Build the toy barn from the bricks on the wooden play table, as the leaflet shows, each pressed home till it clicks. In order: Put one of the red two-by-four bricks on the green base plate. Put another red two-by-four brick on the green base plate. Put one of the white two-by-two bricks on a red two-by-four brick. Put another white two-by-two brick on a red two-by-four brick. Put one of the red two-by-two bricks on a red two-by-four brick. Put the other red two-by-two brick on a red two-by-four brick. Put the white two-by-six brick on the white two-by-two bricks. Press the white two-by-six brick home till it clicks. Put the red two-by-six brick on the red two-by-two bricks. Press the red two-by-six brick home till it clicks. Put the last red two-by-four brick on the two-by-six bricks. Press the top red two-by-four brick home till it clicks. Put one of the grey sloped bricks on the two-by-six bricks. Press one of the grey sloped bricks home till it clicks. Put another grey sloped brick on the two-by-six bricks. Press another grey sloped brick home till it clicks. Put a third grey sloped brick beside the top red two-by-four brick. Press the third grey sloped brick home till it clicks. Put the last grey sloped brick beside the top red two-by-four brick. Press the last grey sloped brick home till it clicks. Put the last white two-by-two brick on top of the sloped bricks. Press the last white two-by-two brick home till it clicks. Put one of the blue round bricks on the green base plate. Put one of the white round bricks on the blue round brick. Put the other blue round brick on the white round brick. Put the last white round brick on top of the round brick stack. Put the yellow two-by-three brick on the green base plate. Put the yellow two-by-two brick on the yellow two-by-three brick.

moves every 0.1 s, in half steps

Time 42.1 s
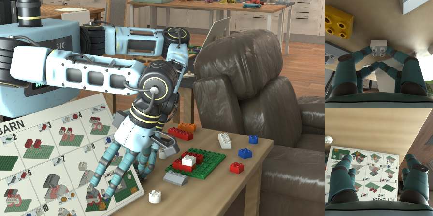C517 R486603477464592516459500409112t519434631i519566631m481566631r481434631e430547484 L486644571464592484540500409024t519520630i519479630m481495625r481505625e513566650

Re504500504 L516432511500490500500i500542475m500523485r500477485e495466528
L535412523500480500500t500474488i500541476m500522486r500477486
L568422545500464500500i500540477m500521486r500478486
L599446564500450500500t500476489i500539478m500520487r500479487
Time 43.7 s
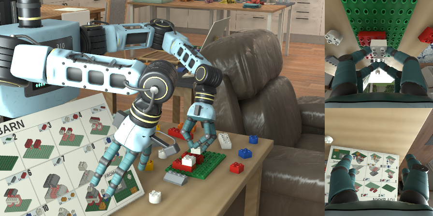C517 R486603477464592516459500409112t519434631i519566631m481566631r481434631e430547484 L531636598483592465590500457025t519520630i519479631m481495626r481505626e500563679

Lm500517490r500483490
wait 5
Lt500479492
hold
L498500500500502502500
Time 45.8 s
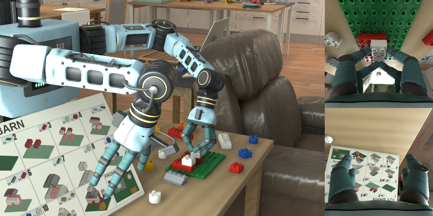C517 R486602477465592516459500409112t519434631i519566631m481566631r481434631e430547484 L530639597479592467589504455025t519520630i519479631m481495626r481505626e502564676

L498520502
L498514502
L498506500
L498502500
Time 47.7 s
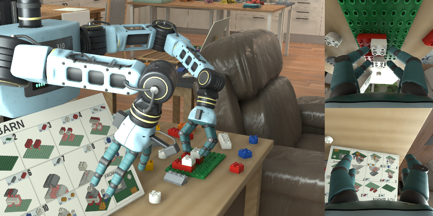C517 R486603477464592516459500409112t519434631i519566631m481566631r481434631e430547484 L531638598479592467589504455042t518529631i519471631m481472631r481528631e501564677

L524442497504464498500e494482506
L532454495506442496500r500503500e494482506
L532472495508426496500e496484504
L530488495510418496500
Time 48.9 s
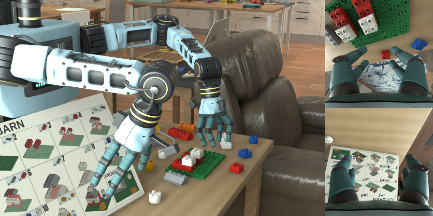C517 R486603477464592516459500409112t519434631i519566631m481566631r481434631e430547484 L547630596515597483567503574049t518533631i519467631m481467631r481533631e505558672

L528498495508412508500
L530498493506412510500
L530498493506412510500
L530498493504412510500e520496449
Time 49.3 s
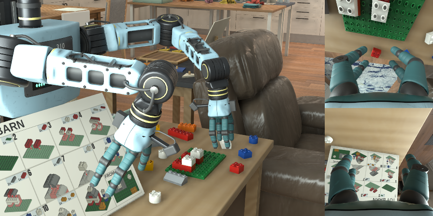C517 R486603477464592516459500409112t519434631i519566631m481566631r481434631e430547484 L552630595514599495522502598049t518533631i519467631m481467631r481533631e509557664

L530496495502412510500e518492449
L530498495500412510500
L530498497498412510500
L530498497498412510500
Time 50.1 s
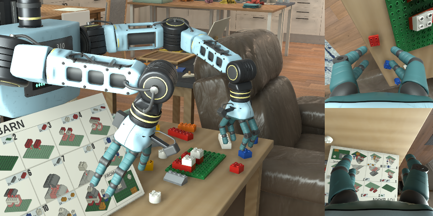C517 R486603477464592516459500409112t519434631i519566631m481566631r481434631e430547484 L563631594501600501429500570049t518533631i519467631m481467631r481533631e513558650

L512526499
L504520500498490500500
hold
hold
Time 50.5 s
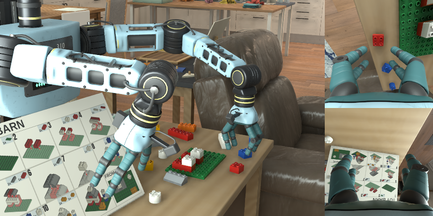C517 R486603477464592516459500409112t519434631i519566631m481566631r481434631e430547484 L565634594500600500421500561049t518533631i519467631m481467631r481533631e513560648

hold
hold
L496510498
L496524494
L496542492
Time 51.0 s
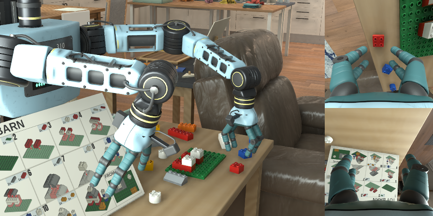C517 R486603477464592516459500409112t519434631i519566631m481566631r481434631e430547484 L565636593500600500421500561049t518533631i519467631m481467631r481533631e514560647

L496552494
L496554496
L496548498500500498500t500496500i500503500m500504500r500496500
L498536500t500493499i500510499m500510498r500490498
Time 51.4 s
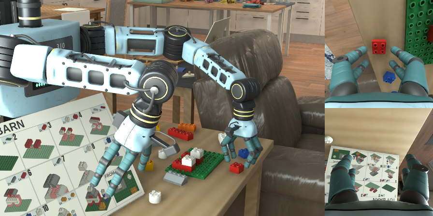C517 R486603477464592516459500409112t519434631i519566631m481566631r481434631e430547484 L565645592500600500421500561048t518532631i519468631m481468631r481533631e514565645

L498526502t500496500i500504500m500505500r500496500
Lt500488500i500512500m500512500r500488500
Lt500496499i500506499m500506499r500494499
Lt500484495i500524492m500524492r500476492
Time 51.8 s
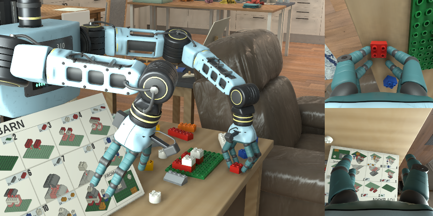C517 R486603477464592516459500409112t519434631i519566631m481566631r481434631e430547484 L565649592500600500421500561029t518522631i519477631m481479631r481522631e514566644

Lt500501500i500499500m500504500r500496500
Lt500502501r500499502
Lt500490497i500515495m500507498r500494498
Lt500477491i500534484m500526485r500474486
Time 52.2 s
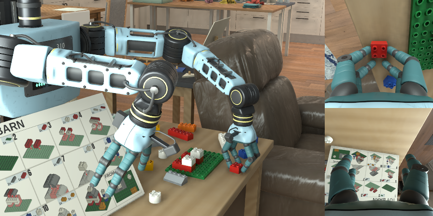C517 R486603477464592516459500409112t519434631i519566631m481566631r481434631e430547484 L565649592500600500421500561028t518522630i519478630m481486629r481514630e514566644

L498496500t500469484i500544472m500537473r500463473
L496482500t500472486i500542474m500527480r500473481
L492462500500496500500t500472487i500542475m500525483r500475483
L474442501500480500500t500474488i500541476r500476484e499466524
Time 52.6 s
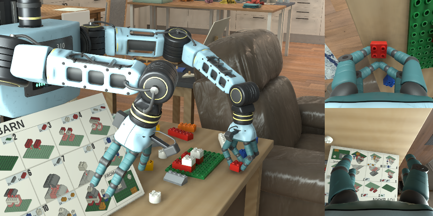C517 R486603477464592516459500409112t519434631i519566631m481566631r481434631e430547484 L565646592500600500420500561024t518520629i519479630m481496625r481505626e514565645

Re504506502 L452432500500460500500i500540476m500524484e492456538
L428442501500436500500t500475489i500540478m500523485r500477485e492458544
L416460500500418500500i500539478m500522485
L410474500500408502500
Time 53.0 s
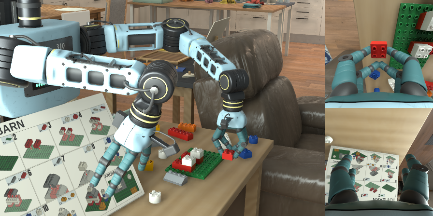C517 R486603477464592516459500409112t519434631i519566631m481566631r481434631e430547484 L555637592501600500406501534024t518520629i519479630m481496626r481506626e512558653

L408480500500404502500t500476490i500538479m500521486r500478486
L406482502500402502500r500479486
L406482502500400502500t500477491i500537480m500520487r500479487e489482530
L406482502498400502500
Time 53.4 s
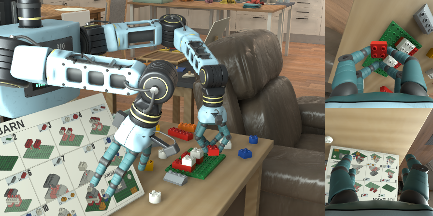C517 R486603477464592517459500409112t519434631i519566631m481566631r481434631e430547484 L540634592501600500402501479025t518520630i519479630m481496626r481506626e510556660

L406482500498400502500
L406482500500402502500
L408482502500402502500t500478491i500536481m500519488r500480488
L408486502500412502500i500535481r500481488
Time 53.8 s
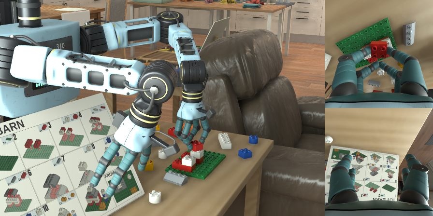C517 R486603477464592517459500409112t519434631i519566631m481566631r481434631e430547484 L525631592501600500429500430025t518520630i519479630m481496626r481506626e508554664

L412496502500426502500i500535482m500518489r500481489
L434514501500452502500
L462528500e504502490
L484528499
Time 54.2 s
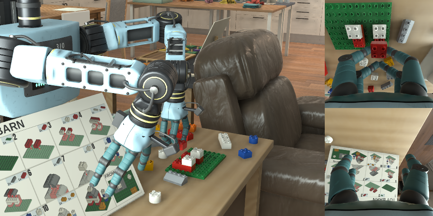C517 R486603477464592516459500409112t519434631i519566631m481566631r481434631e430547484 L514632592501600500456500410025t518520630i519479630m481495626r481506626e507555666

L494520500
L496510500t500479492i500534483m500518489r500482489
hold
hold
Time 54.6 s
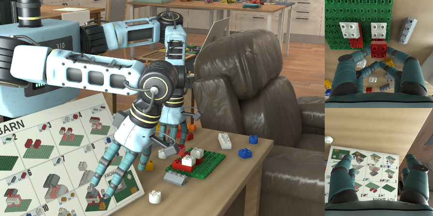C517 R486603477464592516459500409112t519434631i519566631m481566631r481434631e430547484 L513635592500600500457500410025t518520630i519479630m481495626r481506626e508555665

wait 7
L500502502502500500500
L500506502
L500510502
L498514500502500498500
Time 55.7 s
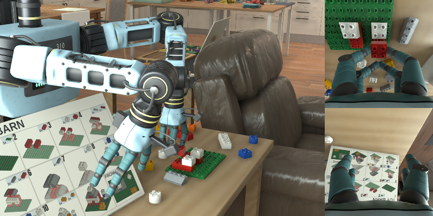C517 R486603477464592516459500409112t519434631i519566631m481566631r481434631e430547484 L513636592500600501457501410025t518520630i519479630m481495626r481506626e508555664

L498516500
L498520500
L502518500
L502516500
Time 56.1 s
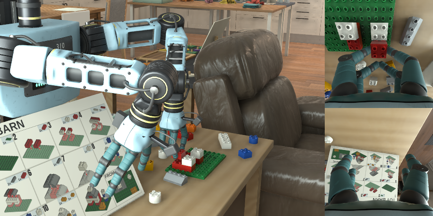C517 R486603477464592516459500409112t519434631i519566631m481566631r481434631e430547484 L513639592501600502457502410025t518520630i519479630m481495626r481506626e509556663

L502512500
L500510500
L498508500
L498506500
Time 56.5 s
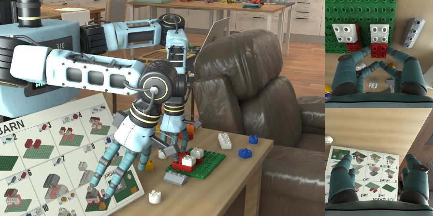C517 R486603477464592516459500409112t519434631i519566631m481566631r481434631e430547484 L514641592500600502457502410025t518520630i519479630m481495626r481506626e509557662

L498508500
L498508500
L498512500
L498514500
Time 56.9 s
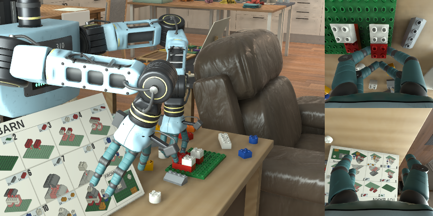C517 R486602477465592516459500409112t519434631i519566631m481566631r481434631e430547484 L514642592501600501457502410025t518520630i519479630m481495626r481506626e509557662

L500518502
L500516502t500480493m500517490r500483490
L498508502
L498502502
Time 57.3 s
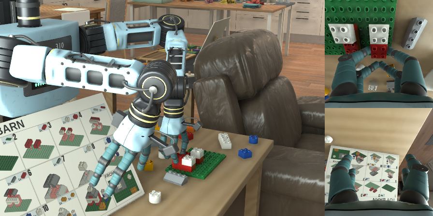C517 R485602477465592516459501409112t519434631i519566631m481566631r481434631e430547484 L514643592502600501457502410025t518520630i519479630m481495626r481506626e509558662

L498500502
hold
hold
L498502500
hold
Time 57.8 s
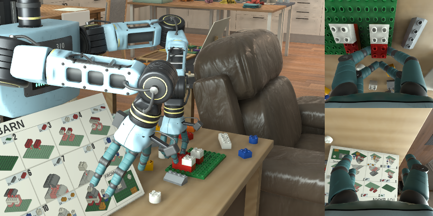C517 R486603477464592516459500409112t519434631i519566631m481566631r481434631e430547484 L514642592501600501457502410025t518521630i519479630m481495626r481506626e509558662

hold
Lt500490497i500518494m500509496r500491496
Lt500501500i500501500m500499500r500499500
Lt500502500i500498500m500498500r500502500
Lt500504500i500496500m500496500r500504500
Lt500507501i500493500m500486502r500514502
Lt500508501i500493500m500484503r500516503
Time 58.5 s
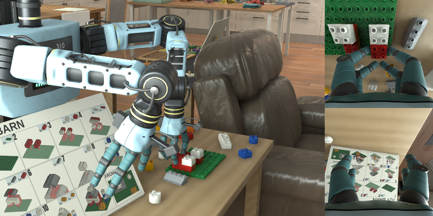C517 R486603477464592516459500409112t519434631i519566631m481566631r481434631e430547484 L514643592501600501457502410034t518526630i519475631m481489627r481511628e509558662

Lt500502500i500497500m500485503r500515503
Lt500499500m500490502r500510502
L498492502m500494501
L498482502m500496501r500503501
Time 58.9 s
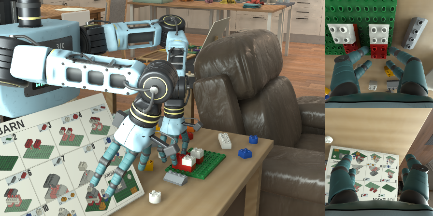C517 R486603477464592516459500409112t519434631i519566631m481566631r481434631e430547484 L514643592501600501457502410040t518528631i519471631m481475630r481526631e509558662

L498464500t500505500i500496500m500492500r500507500
L498446500m500493500
L498438500498500500500i500496500m500495500r500505500
L498444500e494480510
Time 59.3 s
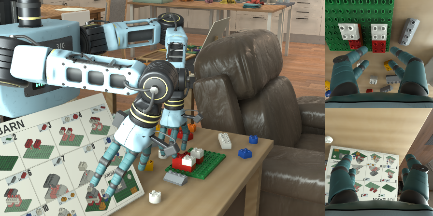C517 R486603477464592516459500409112t519434631i519566631m481566631r481434631e430547484 L514635592501600501457501410048t518532631i519468631m481468631r481532631e508556664

L500460500e496486506
Le498488502
hold
hold
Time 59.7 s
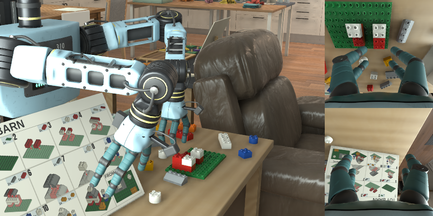C517 R486603477464592516459500409112t519434631i519566631m481566631r481434631e430547484 L514631592501600500457501410049t518533631i519467631m481467631r481532631e507554666

L498498500
hold
L498498500
R496494500e504496500 L498492500e502494500
R498482500e504486500 L498482500e500484500
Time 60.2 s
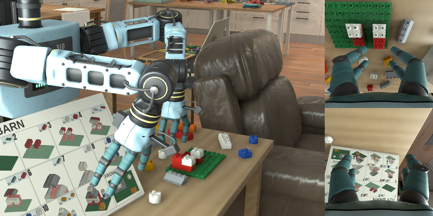C517 R486602477464592516459500409112t519434631i519566631m481566631r481434631e430547484 L514630592501600501457501410049t518533631i519467631m481467631r481532631e507553665

R498468502e504472502 L498468502e500470500
R496454502e504460502 L498454502e500458500
R496442502e504450504 L498442502e500448500
R496436500e504446504 L498436500e500444500
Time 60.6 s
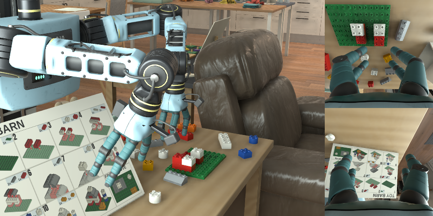C517 R486596477464592516459500409112t519434631i519566631m481566631r481434631e430541484 L514623592501600500457501410049t518533631i519467631m481467631r481532631e507547666

R496438500e504448504 L498440500e500446498
R498446500e504452504 L498446500e500450498
R498448502e504454502 L498448500e500450498
R498448502e504452502 L498448500e500448498
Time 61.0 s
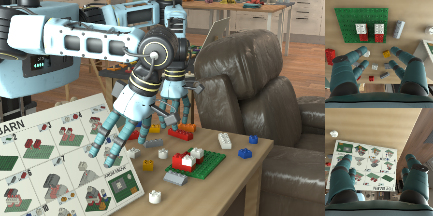C517 R486586477465592516459500409112t519434631i519566631m481566631r481434631e430532484 L514614592501600500457501410049t518533631i519467631m481467631r481532631e507538666

R496448502e504450502 L498448502e500448498
R496450502e504452502 L498450502e500450498
R496450500e504452502 L498448500e500450498
R498448500e506452502 L498448500e502448498
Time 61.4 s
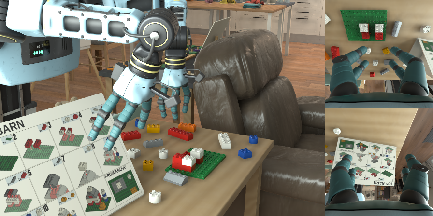C517 R486578477464592516459500409112t519434631i519566631m481566631r481434631e430524484 L514605592501600500457501410049t518533631i519467631m481467631r481532631e507530666

R498446500e506448502 L498446500e502446498
R498442502e504446502 L498442500e500442498
R496442502e504444502 L498442500e500442498
R496442502e504446502 L498442500e500442498
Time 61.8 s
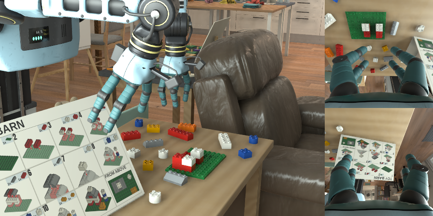C517 R486568477464592516459500409112t519434631i519566631m481566631r481434631e430514484 L514596592501600500457501410049t518533631i519467631m481467631r481532631e507521666

R496442500e504446504 L496444502e500444498
R496448500e506450504 L496448502e500446498
R496456502e504456502 L498456502e502452498
R498470502e504466502 L498470500e502460496
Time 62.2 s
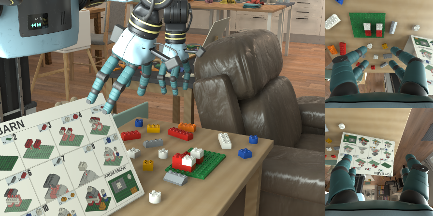C517 R486560477464592516459500409112t519434631i519566631m481566631r481434631e430505484 L514587592501600500457501410049t518533631i519467631m481467631r481532631e507512666

hold
hold
L498496500
hold
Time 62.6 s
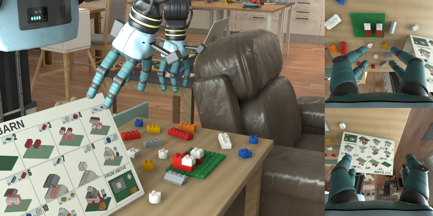C517 R486558477464592516459500409112t519434631i519566631m481566631r481434631e430503484 L514586592500600501457501410049t518533631i519467631m481467631r481532631e507509665

hold
hold
hold
L498504502500502500500
L496520510500508500500
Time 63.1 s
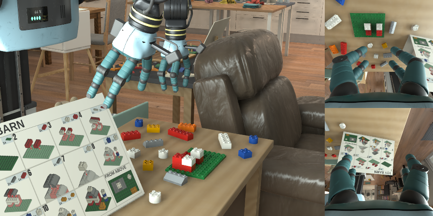C517 R486558477464592516459500409112t519434631i519566631m481566631r481434631e430503484 L514586592500600501456501410049t518533631i519467631m481467631r481532631e507509666

L489550524502520498500e500526508
R496498502 L480582541504536498500e495548520
L465614561506550496500e491562528
L447636578508566496500e480572537
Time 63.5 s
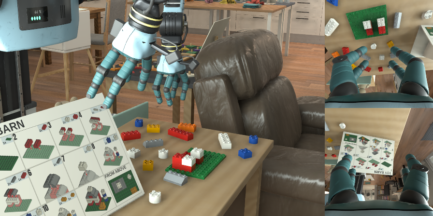C517 R486558477464592516459500409112t519434631i519566631m481566631r481434631e430503484 L510600599502600503438503421049t518533631i519467631m481467631r481532631e507515668

L422644593508578496500e470578547
L398642604506590500500e458576554
L377632613504596502500e447564564
L361610612502600504500e441550566
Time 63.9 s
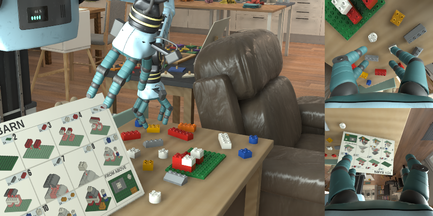C517 R486558477464592517459500409112t519434631i519566631m481566631r481434631e430502484 L494624616504600505408506462049t518533631i519467631m481467631r481533631e501528677

L351584608500598506500e439536560
L354558596498592506500e442520558
L364534582496582508500e448508546
L383516565496568508500e456500538
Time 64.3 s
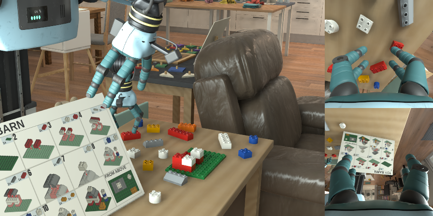C517 R486558477464592517459500409112t519434631i519566631m481566631r481434631e430503484 L471634632502600502401502513049t518533631i519467631m481467631r481533631e491532686

L410506548496552508500
L441500530498534504500
L467500517498518502500
hold
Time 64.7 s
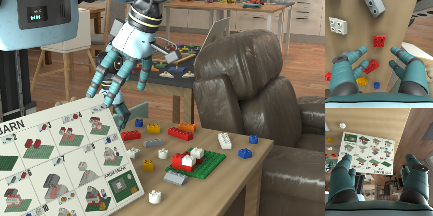C517 R486558477464592516459500409112t519434631i519566631m481566631r481434631e430503484 L461635637501600500405501532049t518533631i519467631m481467631r481533631e487532690

hold
hold
hold
L498510498500502500500
L498524498500504500500
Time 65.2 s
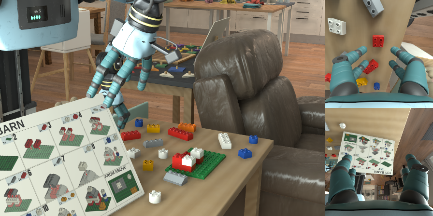C517 R486558477464592516459500409112t519434631i519566631m481566631r481434631e430502484 L461636637500600500406500533049t518533631i519467631m481467631r481533631e487532690

L498542496
L498552498500504502500
L498554498
L498548498500502500500t500496500i500504500m500504500r500496500
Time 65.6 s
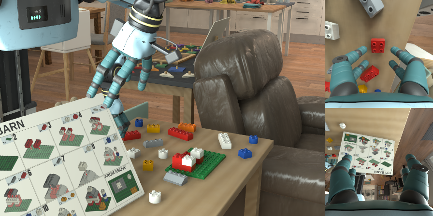C517 R486558477464592516459500409112t519434631i519566631m481566631r481434631e430502484 L461644636499600500406500535049t518533631i519467631m481467631r481533631e489537686

L498536500t500493499i500510499m500510499r500490499
L498524500t500496500i500504500m500504500r500496500
L498514500t500489500i500511500m500511500r500489500
L498506500t500496500i500505499m500505499r500495499
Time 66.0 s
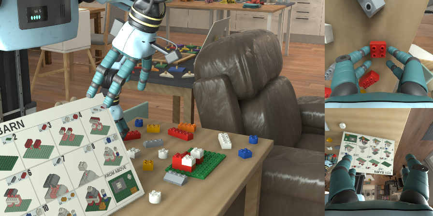C517 R486558477464592516459500409112t519434631i519566631m481566631r481434631e430502484 L461648636500600500407500535031t518523631i519476631m481476631r481524631e490541684

Lt500486496i500523493m500523493r500477493
Lt500501500i500499500m500504500r500496500
Lm500501502r500499502
Lt500491498i500513497m500505499r500494499
